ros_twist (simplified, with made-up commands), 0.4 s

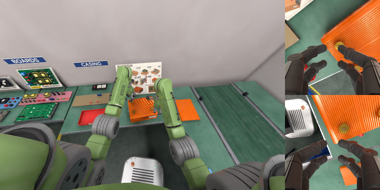R 467 -58 968, 0 0 -100, 100 -7 0, 21, tips 18 -18 147, 18 19 147, -18 19 147, -18 -19 147. L 544 169 968, 0 0 -100, -33 -94 0, 21, tips 18 18 146, 18 -19 147, -18 -19 147, -18 19 147. Base. Head 7 52. Camera 108 9 1584, 61 7 -79, 12 -99 0

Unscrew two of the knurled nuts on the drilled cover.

right_twist: {linear: {x: 0.025, y: 0.024, z: -0.011}, angular: {x: 0.00, y: -0.01, z: -0.54}}
right_gripper: {position: 0.000}
right_thumb: {thumb_x: 0.000, thumb_y: 0.049, thumb_z: -0.022}
right_index: {index_x: 0.000, index_y: -0.071, index_z: -0.034}
right_middle: {middle_x: 0.000, middle_y: -0.071, middle_z: -0.034}
right_ring: {ring_x: 0.000, ring_y: 0.071, ring_z: -0.034}
left_twist: {linear: {x: -0.018, y: -0.011, z: -0.013}, angular: {x: 0.00, y: 0.00, z: -0.21}}
left_gripper: {position: 0.000}
left_thumb: {thumb_x: 0.000, thumb_y: -0.051, thumb_z: -0.022}
left_index: {index_x: 0.000, index_y: 0.072, index_z: -0.034}
left_middle: {middle_x: 0.000, middle_y: 0.072, middle_z: -0.034}
left_ring: {ring_x: 0.000, ring_y: -0.072, ring_z: -0.034}
cmd_vel: {linear: {x: 0.000, y: 0.000}, angular: {z: 0.000}}
head: {pan: 0.00, tilt: 0.00}
